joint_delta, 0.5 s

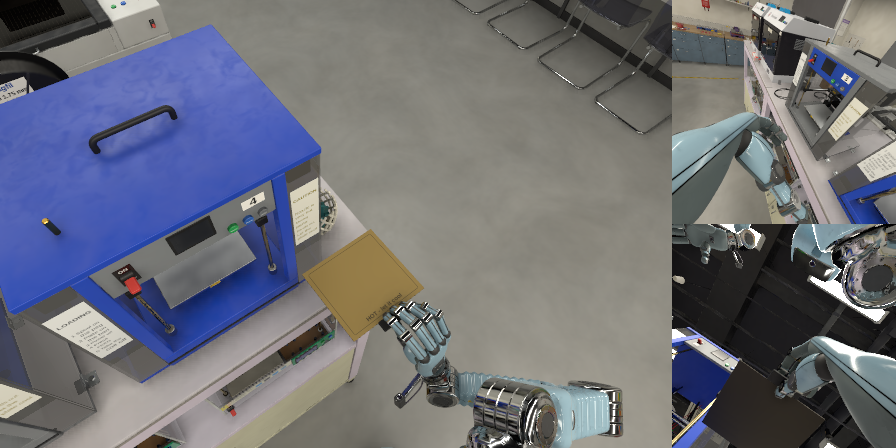R joints -53 21 0 138 -146 -68 138, 197 -332 76, 79 -57 21, -11 21 97, 0, tips 15 82 125, 24 99 127, 6 98 127, -12 97 121, -28 98 106. L joints 105 69 -50 112 -91 90 -51, 473 61 264, 15 -78 -61, -81 -45 38, 108, tips 16 -23 126, 25 -155 127, 7 -155 127, -11 -156 122, -28 -156 103. Torso joints 703. Camera 271 -53 840, 7 -51 -86, -99 -17 2

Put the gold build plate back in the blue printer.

R706470291469464574257500t501514494i498485494m501495498r500496498l500501500 L499501500500500499500500
